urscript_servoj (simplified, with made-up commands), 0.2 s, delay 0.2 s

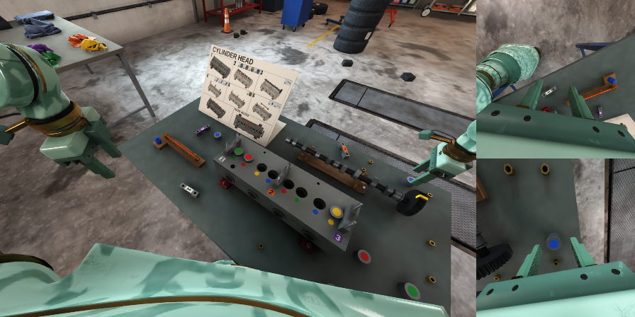R joints 73 60 -74 53 112 -95 -39, 503 -564 51, 0 0 -100, 86 -51 -1, 56. L joints 121 87 -105 139 137 -117 20, 303 345 216, 0 -1 -100, 94 34 0, 51. Torso joints 353. Base. Camera 134 11 530, 59 9 -80, 15 -99 0
right: servoj([1.2673, 1.0418, -1.2957, 0.9182, 1.9626, -1.6576, -0.6821])
right: rq_move(124)
left: servoj([2.1111, 1.5231, -1.8355, 2.4183, 2.3919, -2.0378, 0.3544])
left: rq_move(138)
set_torso([0.353])
set_base([0.000, 0.000, 0.0000])

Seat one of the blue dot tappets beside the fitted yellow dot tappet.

right: servoj([1.2155, 1.0385, -1.2896, 0.9110, 1.9395, -1.5867, -0.7189])
set_base([0.000, 0.000, 0.0001])
